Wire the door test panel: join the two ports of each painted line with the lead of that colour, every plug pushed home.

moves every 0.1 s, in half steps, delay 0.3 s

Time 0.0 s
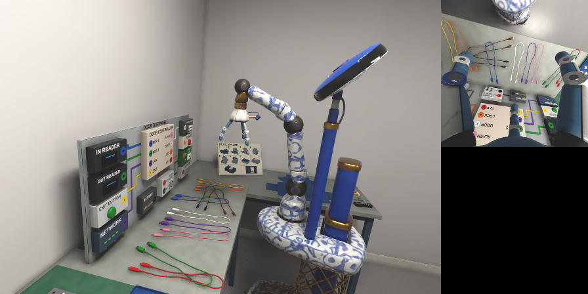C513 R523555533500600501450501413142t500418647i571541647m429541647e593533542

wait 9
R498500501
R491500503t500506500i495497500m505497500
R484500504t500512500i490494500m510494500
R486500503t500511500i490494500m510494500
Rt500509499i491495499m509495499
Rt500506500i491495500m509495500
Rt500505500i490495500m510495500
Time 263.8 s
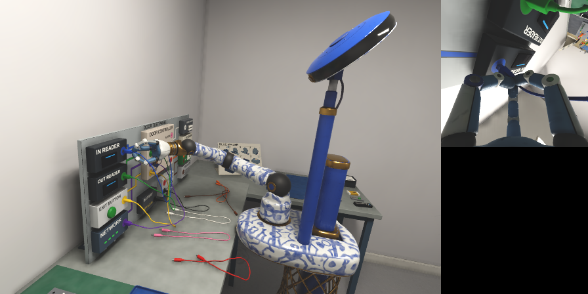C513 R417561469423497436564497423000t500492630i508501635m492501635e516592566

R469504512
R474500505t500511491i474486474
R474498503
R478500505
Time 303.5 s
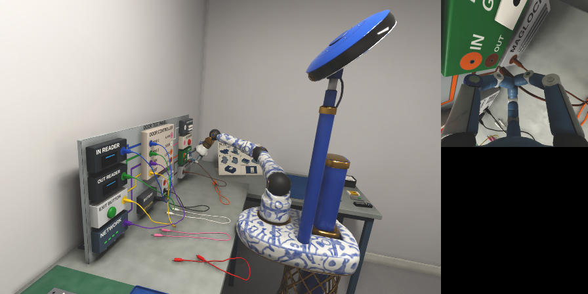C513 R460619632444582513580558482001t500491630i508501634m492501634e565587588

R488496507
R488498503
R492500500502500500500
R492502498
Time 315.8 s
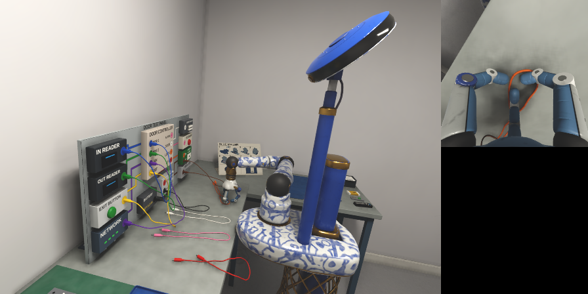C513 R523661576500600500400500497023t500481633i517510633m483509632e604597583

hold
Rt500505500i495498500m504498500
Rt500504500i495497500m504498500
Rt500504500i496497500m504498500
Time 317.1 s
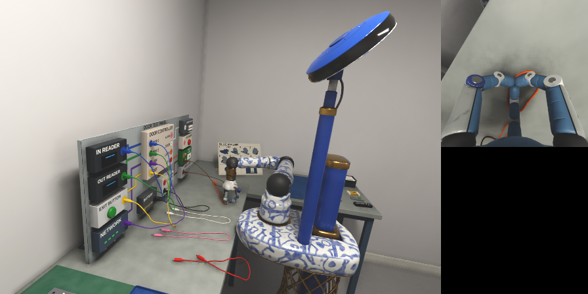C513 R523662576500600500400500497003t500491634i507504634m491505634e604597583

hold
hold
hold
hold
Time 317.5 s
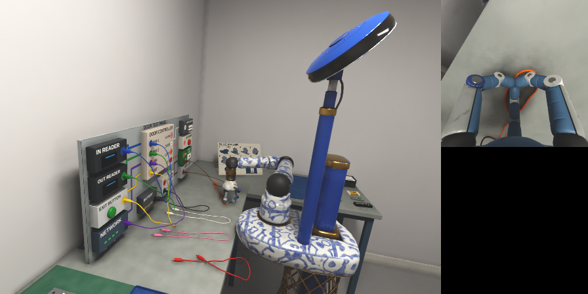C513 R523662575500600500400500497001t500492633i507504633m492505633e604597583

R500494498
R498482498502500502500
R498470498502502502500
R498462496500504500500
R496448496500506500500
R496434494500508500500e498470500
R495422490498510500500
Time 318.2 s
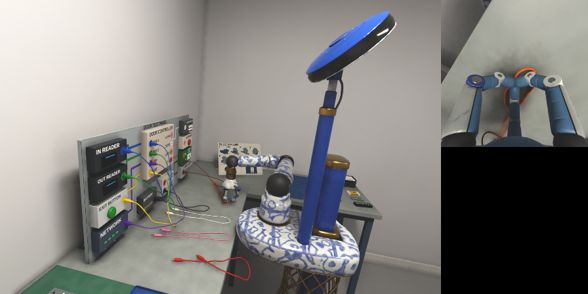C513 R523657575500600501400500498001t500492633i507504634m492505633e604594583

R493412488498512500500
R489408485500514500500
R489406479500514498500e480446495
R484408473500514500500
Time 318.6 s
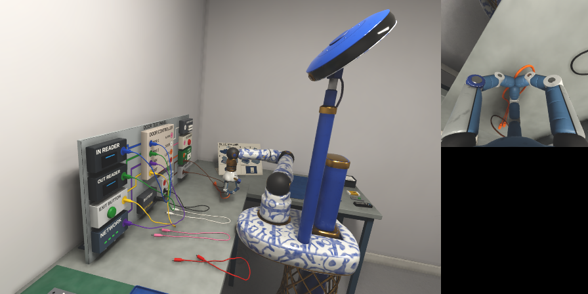C513 R522642573499600500400499505001t500492633i507504634m492505633e603584583

R478414467500514500500
R472426455498514500500
R465442442498514498500
R458476430500514498500
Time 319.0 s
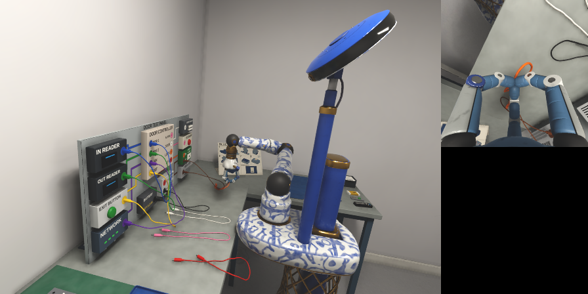C513 R519622568499600501401499515001t500492633i507504634m492505633e598572581

R454508424500512500500
R456534428498512500500
R460550432498514500500
R462560436498514502500
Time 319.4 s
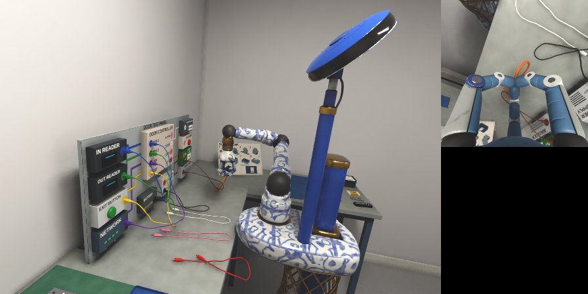C513 R511614555500600501403500525001t500492633i507504634m492505633e586562580

R465566438500514502500
R465568442500514500500
R465570442498514502500e426512500
R467572444498512502500e424518498
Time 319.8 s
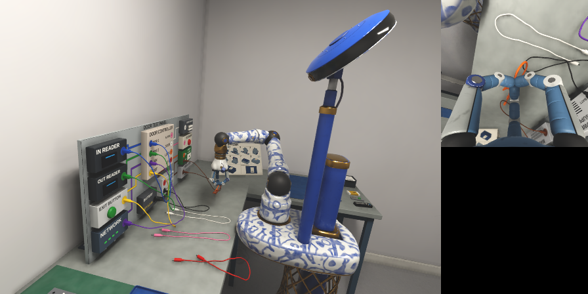C513 R503625540500600501406500535001t500492633i507504634m492505633e571559579

R469572446500512502500e421518492
R467570444500514502500
R467570444500514500500
R469566448500512500500
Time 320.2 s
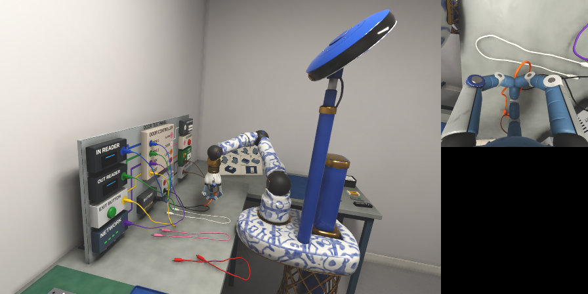C513 R495640528500600501410500544001t500492633i507504634m492505633e554562578

R471558452500510502500
R478548459498508502500
R482536467498508502500e457526486
R487524479
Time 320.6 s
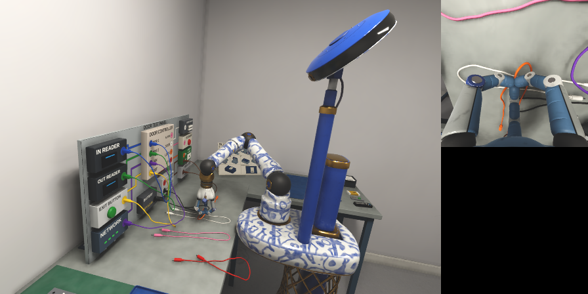C513 R488654516501600501415500553001t500492633i507504634m492505633e536566573

R491516486t500506495i491495493m508495494
Rt500500497i497498495m502499496
Rt500488500i509505498m492505499
Rt500481501i517510500m484509500
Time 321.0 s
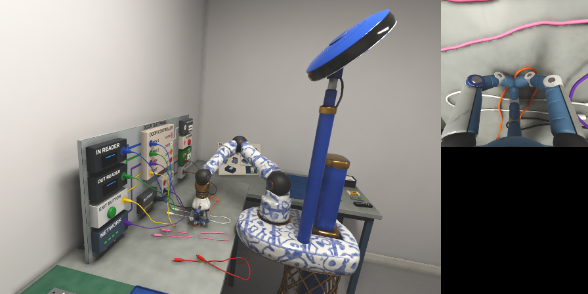C513 R485661510500600500418500557001t500492633i507504634m492505633e529570571

Rt500481502i518510501m484510501
Ri512507501
Rt500496499m495503500
hold
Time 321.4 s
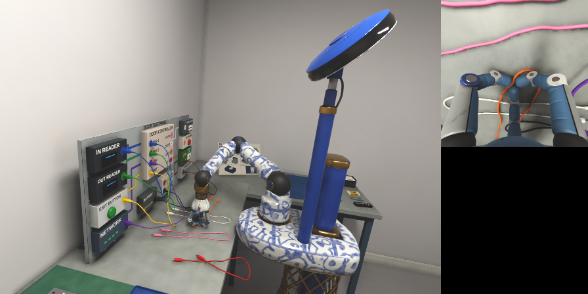C513 R484662510500600500418500557024t500479634i516509632m483510632e529570571

hold
hold
hold
R500494500
R500488500
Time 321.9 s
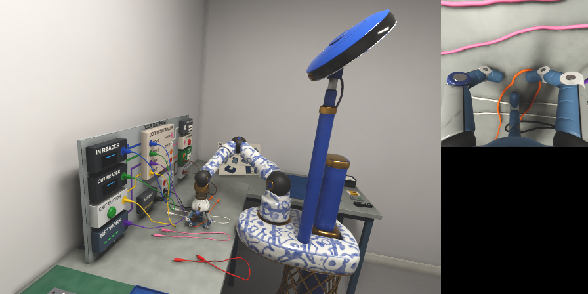C513 R484662510500600500417500556041t500471633i525514633m476514632e529570571

R500474500
R500460498
R500440498
R500424498e522468497
R500420500e524470497
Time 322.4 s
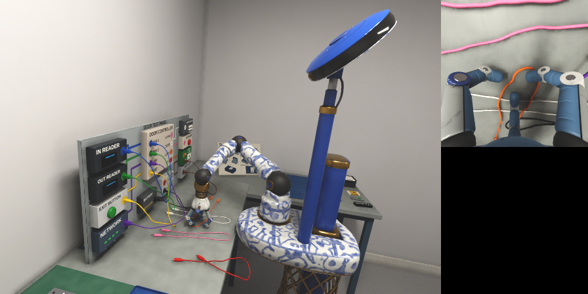C513 R484658510500600500418500557041t500471633i525514633m476514632e531567571

R500424500e522472497
R500440500
R500462500
R498482500
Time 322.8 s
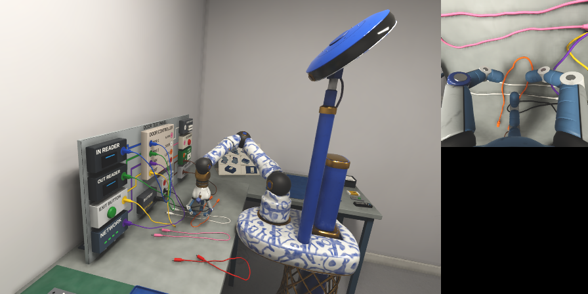C513 R484642509499600500417499556041t500471633i525514633m476514632e536560570

R500494500
R500498500
hold
hold
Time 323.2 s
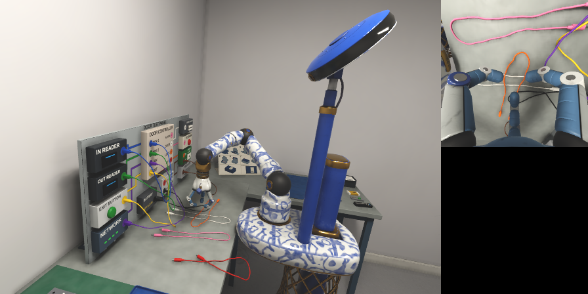C513 R484635509500600500418499557041t500471633i525514633m476514632e537558569

hold
Re494520508
Re485554523
R500502500e477580527
R502502500e473590522
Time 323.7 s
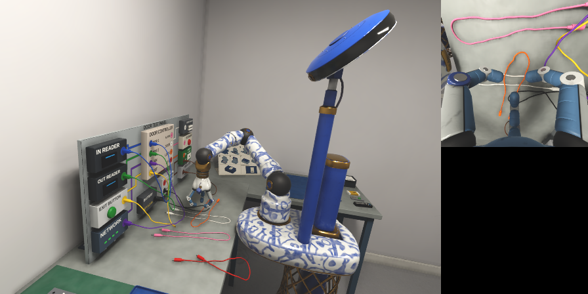C513 R484635509500600501417499556041t500471633i525514633m476514632e537560570

Re473592516
Re470592508
R500502498500498498500e470594502
Re464612496
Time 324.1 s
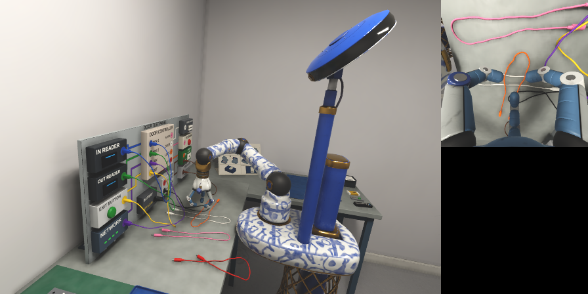C513 R484635509499600500418499557041t500471633i525514633m476514632e532578575

Re478570493
R502500500
R502498500502500500500
hold
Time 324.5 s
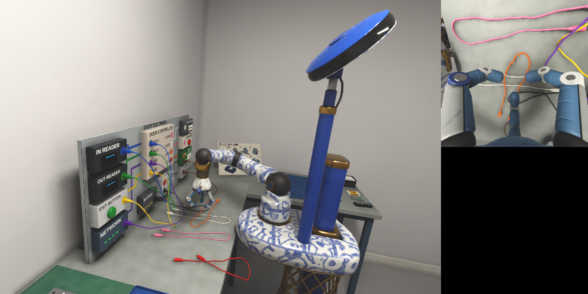C513 R484635509500600500417500556041t500471633i525514633m476514632e527595575

hold
R502482496t500505500i497498500m502499500e502474500
R502464492500504500500t500506500i496498500m504498500e504446498
R505452478498522498500i496498500e505414490
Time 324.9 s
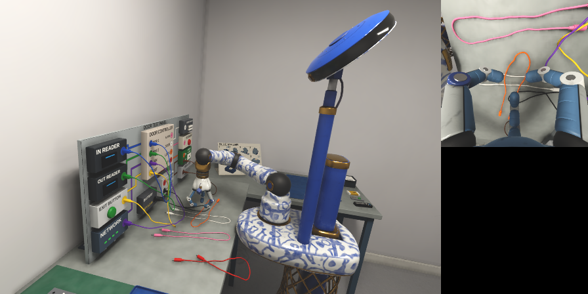C513 R484635509500600500417500556041t500471633i525514633m476514632e527595575

R510448463496542494500t500503500i496498500m504498500e509394481
R513456453494554492500t500503500i496498500m504498500e509408479
R513468449492560492500i496498500m504498500
R513478447490562495500t500499500i499499500m500499500
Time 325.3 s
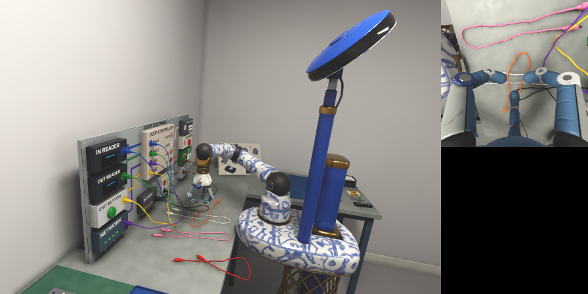C513 R486626505502600499427502568031t500477633i521512632m479512632e528578573

R513484447488564495500t500505496i492495495m508495495
R515490451488564497500t500501500i499499500m501499500
R513494453488564497500t500504498i494496497m506497497
R513496453488562499500t500509495i488493492m512493492e512474493
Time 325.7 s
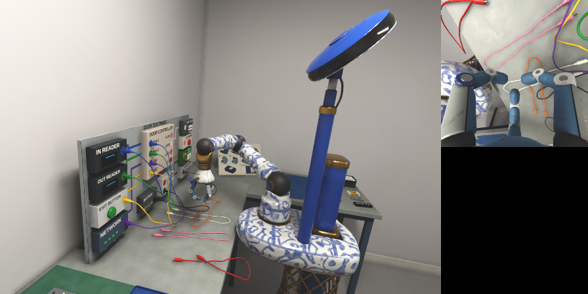C513 R489620493504600491465510593024t500479632i517510632m483510632e528567568

R513500453488562501500t500499501i502501502m498501502e512474491
R514502455488564501500e515466489
R514504455488564503500t500494504e519458485
R514506455490562505500e519452477
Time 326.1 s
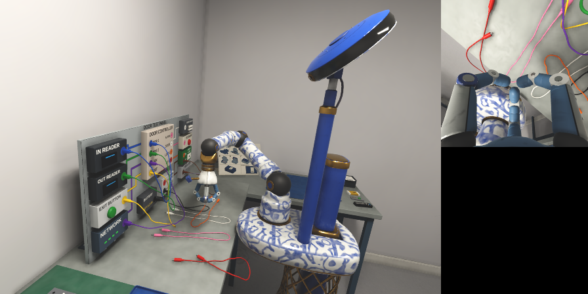C513 R492620483498598482511518598005t500486629i508504627m492505627e530560566

R514506455490562505500
R514508455490564507500i501501500
R514510457490564509500
R514512455490562509500
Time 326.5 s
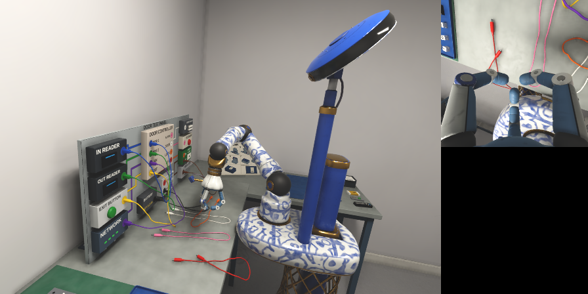C513 R494621473485597479554526580022t500481633i516509633m484509632e534549561

R514514455492562508500
R512518455494564508500
R512520455497562510500
R512522457497558510500
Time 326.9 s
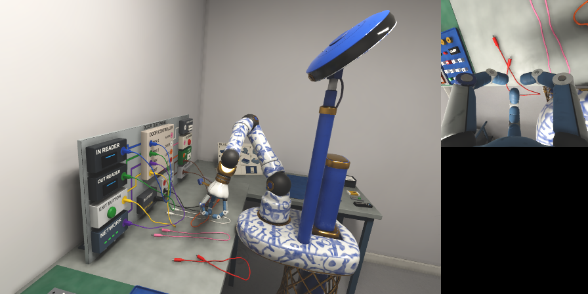C513 R497624463470594484582534546023t500480633i517510633m483509632e540531543

R510522461496554508500e529464370
R508520466498550508500e498488398
R506524468500548508500e458510424
R506528468502546508500
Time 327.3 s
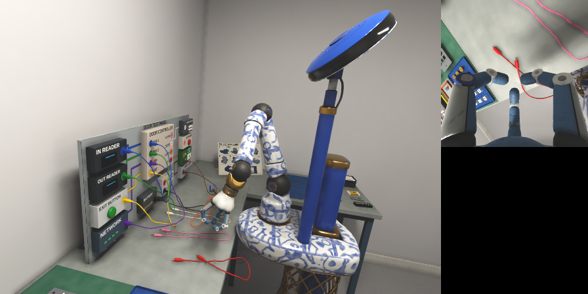C513 R499629455459591498591541506023t500480633i517510633m483509632e548518513

R506538466504552508500
R506548464505558510500
R502554470505556510500
R499552480505548510500
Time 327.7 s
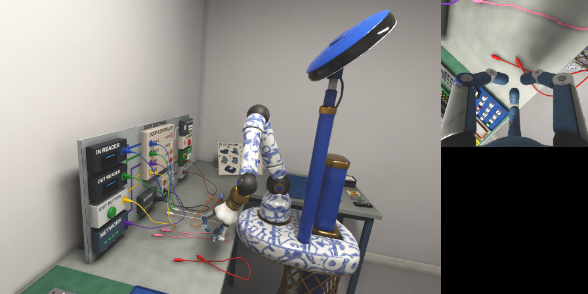C513 R500635448455588515584547474023t500480633i517510633m483509632e534524497

R496544492504532506500
R494534498
R496520502
R500506502498500500500
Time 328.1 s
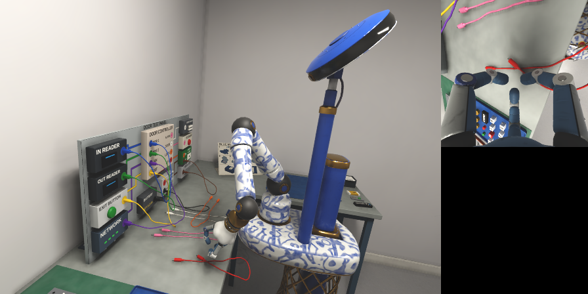C513 R499646444458585533567553448023t500480633i517510633m483509632e521536481

R500500500
hold
hold
R494510504500498500500
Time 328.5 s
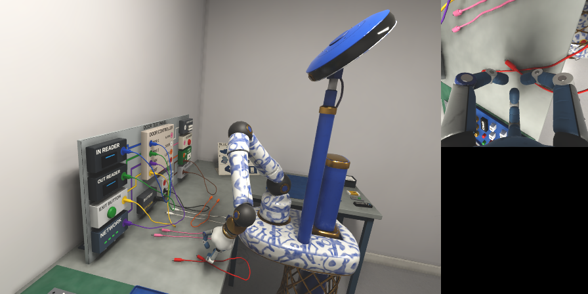C513 R499648444458585533566553447023t500480633i517510633m483509632e520537480

R487520511500494500500e484514505
R479530515500492500500
R477536517500490500500
R483534513
R490528507500496500500
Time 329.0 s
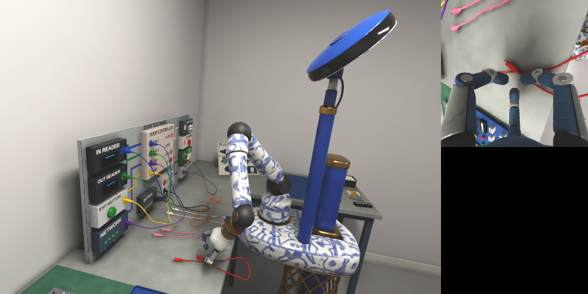C513 R497651445458585532568553449023t500480633i517510633m483509632e517540481

R496520502
R498514502
hold
hold
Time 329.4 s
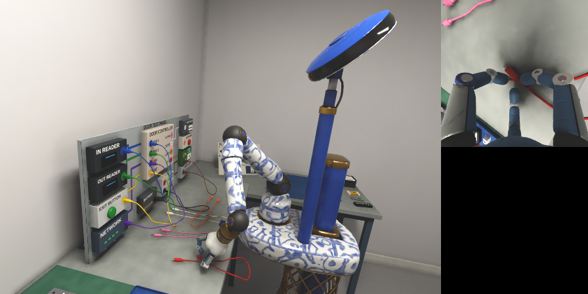C513 R493658448457585530570553452023t500480633i517510633m483509632e514543480

hold
hold
R500500500
R500502500
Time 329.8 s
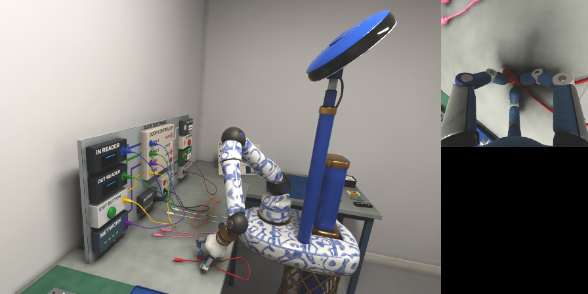C513 R493659448456585530570553452023t500480633i517510633m483509632e514544480

hold
R500502500
R500502500
R500504500
hold
